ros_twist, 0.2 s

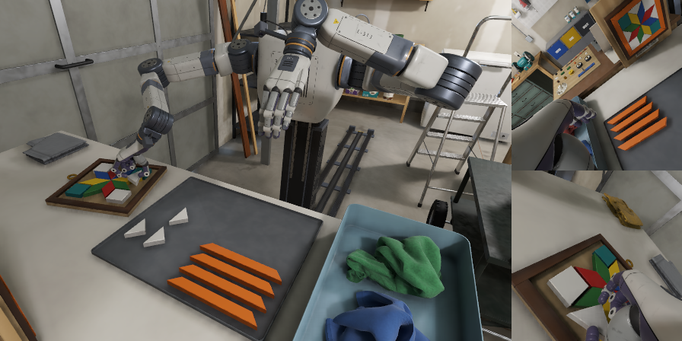R 519 -384 54, 1 0 -100, 55 -84 0, 21, tips 17 23 107, 17 71 108, 7 45 63, -10 43 56, -22 41 51. L 525 113 360, 0 0 -100, -100 0 0, 96, tips 15 12 123, 21 -106 124, 4 -106 125, -13 -107 122, -28 -104 102. Base. Camera 1102 347 608, -77 -37 -52, -45 89 3

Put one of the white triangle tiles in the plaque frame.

right_twist: {linear: {x: -0.011, y: -0.053, z: -0.027}, angular: {x: 0.01, y: -0.04, z: -0.89}}
right_gripper: {position: 0.005}
right_thumb: {thumb_x: 0.000, thumb_y: 0.000, thumb_z: 0.000}
right_index: {index_x: 0.000, index_y: 0.000, index_z: 0.000}
right_middle: {middle_x: 0.000, middle_y: 0.000, middle_z: 0.000}
right_ring: {ring_x: 0.000, ring_y: 0.000, ring_z: 0.000}
right_little: {little_x: 0.000, little_y: 0.000, little_z: 0.000}
left_twist: {linear: {x: 0.000, y: 0.000, z: 0.000}, angular: {x: 0.00, y: 0.00, z: 0.00}}
left_gripper: {position: 0.096}
left_thumb: {thumb_x: 0.000, thumb_y: 0.000, thumb_z: 0.000}
left_index: {index_x: 0.000, index_y: 0.000, index_z: 0.000}
left_middle: {middle_x: 0.000, middle_y: 0.000, middle_z: 0.000}
left_ring: {ring_x: 0.000, ring_y: 0.000, ring_z: 0.000}
left_little: {little_x: 0.000, little_y: 0.000, little_z: 0.000}
cmd_vel: {linear: {x: 0.000, y: 0.000}, angular: {z: 0.00}}
